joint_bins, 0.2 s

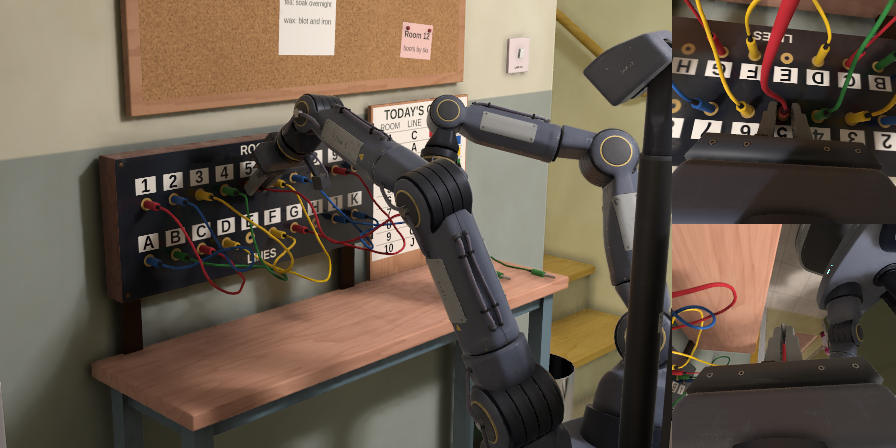R joints -16 26 29 66 -2 94 -68, 400 21 200, -17 42 -89, -93 -37 0, 5. L joints -21 21 -7 56 -26 58 11, 640 221 277, 75 1 -66, 0 100 0, 20. Torso joints 256. Base. Camera -705 1314 630, 70 -67 -24, -69 -72 0

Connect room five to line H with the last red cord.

128 128 128 128 128 128 128 0 128 127 128 129 128 127 129 62 128 128 128 128
